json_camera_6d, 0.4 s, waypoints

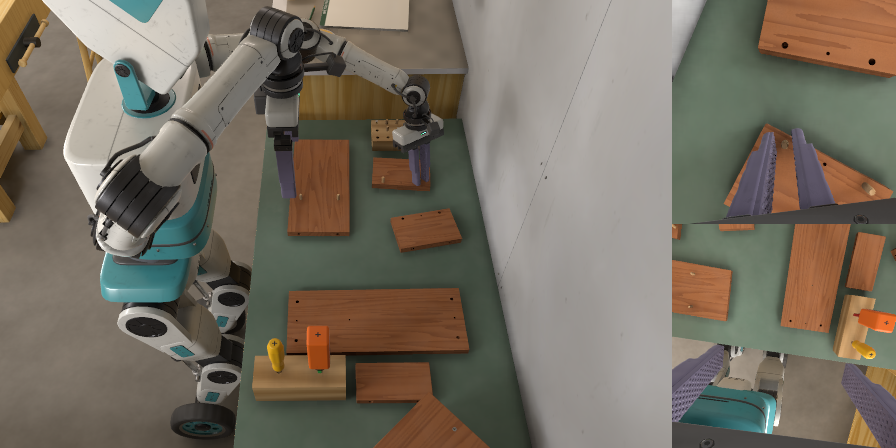R -81 -109 1012, 1 62 78, 1 78 -62, 128. L 230 -124 1551, 14 77 62, -86 41 -32, 18. Base. Camera 1180, -1 -62 -78
{"right": {"position": [-0.081, -0.109, 1.012], "rotation": [1.000, -0.017, 0.001, 0.014, 0.783, -0.622], "gripper": 0.128}, "left": {"position": [0.230, -0.124, 1.551], "rotation": [0.497, 0.489, -0.717, -0.857, 0.407, -0.316], "gripper": 0.018}, "base": [0.000, 0.000, 0.000]}

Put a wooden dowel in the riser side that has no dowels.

{"right": {"position": [-0.081, -0.109, 1.012], "rotation": [1.000, -0.017, 0.001, 0.014, 0.783, -0.622], "gripper": 0.128}, "left": {"position": [0.224, -0.152, 1.539], "rotation": [0.556, 0.451, -0.698, -0.814, 0.466, -0.347], "gripper": 0.018}, "base": [0.000, 0.000, 0.000]}
